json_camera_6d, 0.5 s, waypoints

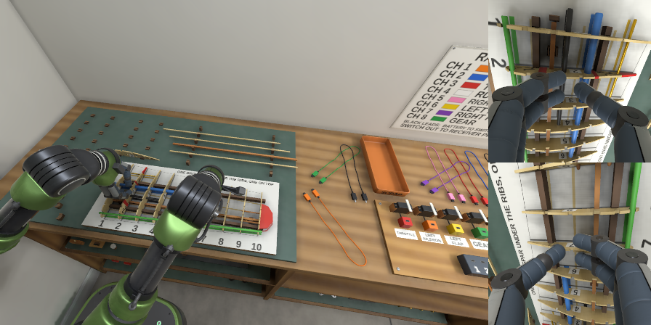R -83 102 627, -1 43 90, -12 90 -42, 9, tips 0 -13 146, 12 12 146, -12 12 146. L -343 72 637, -2 52 85, 11 -85 52, 9, tips 0 13 146, 12 -12 147, -12 -12 147. Base. Camera 650, 4 -62 -79
{"right": {"position": [-0.083, 0.102, 0.627], "rotation": [0.992, 0.116, -0.040, -0.122, 0.897, -0.425], "gripper": 0.009, "thumb": [0.000, -0.013, 0.146], "index": [0.012, 0.012, 0.146], "middle": [-0.012, 0.012, 0.146]}, "left": {"position": [-0.343, 0.072, 0.637], "rotation": [-0.993, -0.111, 0.038, 0.115, -0.848, 0.518], "gripper": 0.009, "thumb": [0.000, 0.013, 0.146], "index": [0.012, -0.012, 0.147], "middle": [-0.012, -0.012, 0.147]}, "base": [0.000, 0.000, 0.000]}

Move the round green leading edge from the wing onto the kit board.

{"right": {"position": [-0.131, 0.152, 0.592], "rotation": [0.993, 0.114, -0.028, -0.117, 0.930, -0.349], "gripper": 0.008, "thumb": [0.000, -0.013, 0.146], "index": [0.012, 0.013, 0.146], "middle": [-0.012, 0.013, 0.146]}, "left": {"position": [-0.380, 0.125, 0.600], "rotation": [-0.994, -0.109, 0.028, 0.109, -0.875, 0.471], "gripper": 0.009, "thumb": [0.000, 0.013, 0.146], "index": [0.012, -0.013, 0.147], "middle": [-0.012, -0.013, 0.147]}, "base": [0.000, 0.000, 0.000]}
